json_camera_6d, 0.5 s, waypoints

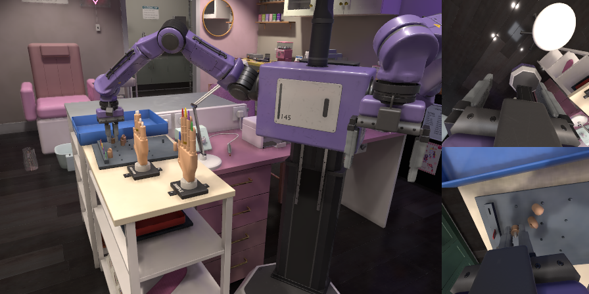R -431 -33 1287, -2 94 35, 87 -15 46, 16. L 287 35 586, -2 94 35, -86 -19 47, 94. Base. Camera 475, 2 -94 -35
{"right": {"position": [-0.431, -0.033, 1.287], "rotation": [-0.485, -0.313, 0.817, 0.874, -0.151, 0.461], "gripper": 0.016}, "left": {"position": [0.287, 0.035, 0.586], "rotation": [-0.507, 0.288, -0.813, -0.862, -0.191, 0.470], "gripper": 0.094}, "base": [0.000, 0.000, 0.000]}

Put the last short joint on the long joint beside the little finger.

{"right": {"position": [-0.340, -0.130, 1.131], "rotation": [-0.484, -0.312, 0.817, 0.875, -0.154, 0.460], "gripper": 0.000}, "left": {"position": [0.288, 0.036, 0.585], "rotation": [-0.507, 0.288, -0.813, -0.862, -0.193, 0.469], "gripper": 0.094}, "base": [0.000, 0.000, 0.000]}
